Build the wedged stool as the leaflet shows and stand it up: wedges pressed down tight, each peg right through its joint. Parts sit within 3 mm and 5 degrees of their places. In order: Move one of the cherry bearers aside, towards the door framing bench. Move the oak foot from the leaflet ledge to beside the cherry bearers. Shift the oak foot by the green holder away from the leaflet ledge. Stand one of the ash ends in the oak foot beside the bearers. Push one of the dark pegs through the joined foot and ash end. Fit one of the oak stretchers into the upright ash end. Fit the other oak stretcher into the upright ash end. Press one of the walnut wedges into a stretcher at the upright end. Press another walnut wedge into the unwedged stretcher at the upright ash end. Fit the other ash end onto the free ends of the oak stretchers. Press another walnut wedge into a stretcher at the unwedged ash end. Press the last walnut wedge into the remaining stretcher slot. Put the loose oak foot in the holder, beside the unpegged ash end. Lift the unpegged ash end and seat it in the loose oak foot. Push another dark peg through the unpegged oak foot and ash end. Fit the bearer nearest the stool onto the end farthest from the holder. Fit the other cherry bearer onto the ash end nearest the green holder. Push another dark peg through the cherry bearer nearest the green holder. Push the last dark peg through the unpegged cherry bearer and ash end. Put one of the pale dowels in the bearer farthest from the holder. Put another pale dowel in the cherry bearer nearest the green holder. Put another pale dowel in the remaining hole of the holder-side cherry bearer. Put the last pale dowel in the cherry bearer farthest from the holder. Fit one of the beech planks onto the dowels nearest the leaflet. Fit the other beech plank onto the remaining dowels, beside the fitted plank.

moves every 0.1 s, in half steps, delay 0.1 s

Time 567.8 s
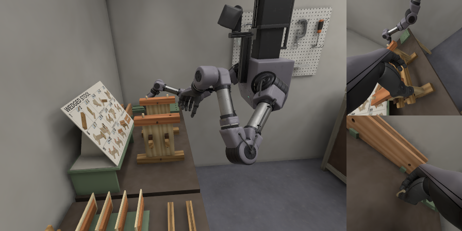C524 R443627601500600499400500495003t516537624i521557625m505554625r488542556l472539552e541597580 L518580455475597498519503402056t515489624i524418626m505418626r486417621l464417609e562601398

R480408468498492499500
R481404463498492499500
R484400460497490500500
R488400461497490500500
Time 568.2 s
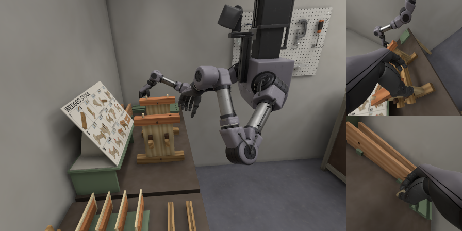C524 R439607594501600498401500489003t516537624i521557625m505554625r488542556l472539552e534583577 L518580455475597498519503402056t515489624i524418626m505418626r486417621l464417609e562601398

R492400462500490500500
R497398461500490500500
R501400462500490500500
R504400464500490500500t500510496r500501500l500501499
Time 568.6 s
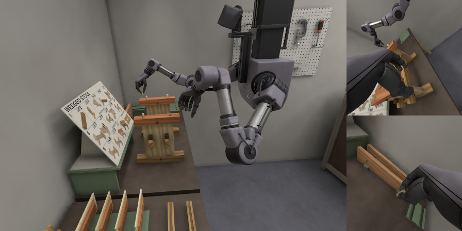C524 R438584586500600497402500482003t516537624i521557625m505554625r488542556l472539552e530568573 L518580455475597498519503402056t515489624i524418626m505418626r486417621l464417609e562601398

R507404464501490498500
R509422471501492498500
R507446480500494500500
R505470488500496500500
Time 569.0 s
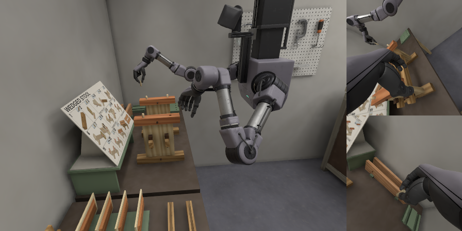C524 R439565578501600498403501475003t515537624i521557625m505554625r488543556l472540551e529555570 L518580455475597498519503402056t515489624i524418626m505418626r486417621l464417609e562601398

hold
R500498500
hold
hold
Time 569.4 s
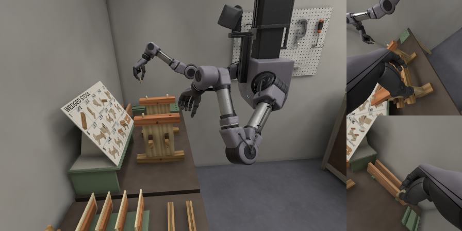C524 R440563577501600499403501474003t515537624i521557625m505554625r488543556l472540551e529554570 L518580455475597498519503402056t515489624i524418626m505418626r486417621l464417609e562601398

hold
hold
hold
R502502501
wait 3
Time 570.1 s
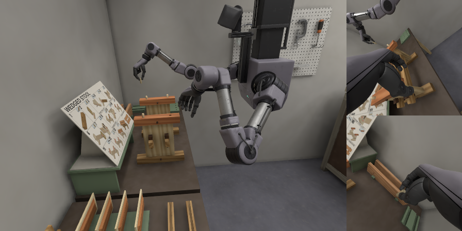C524 R440563578501600498403501474003t515537624i521557625m505554625r488543556l472540551e529554570 L518580455475597498519503402056t515489624i524418626m505418626r486417621l464417609e562601398

B498502502
B492508507
B485516513
B477524520
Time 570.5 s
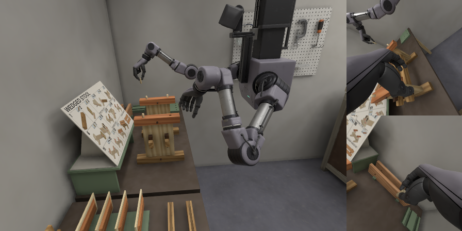C524 R441563571501600499404501472003t515537624i521557625m505554625r488543556l472540551e531554564 L522580449475597498521503402056t515489624i524418626m505418626r486417621l464417609e567601393

R500502497 B470531527
B464536532
B459540536
B456543539
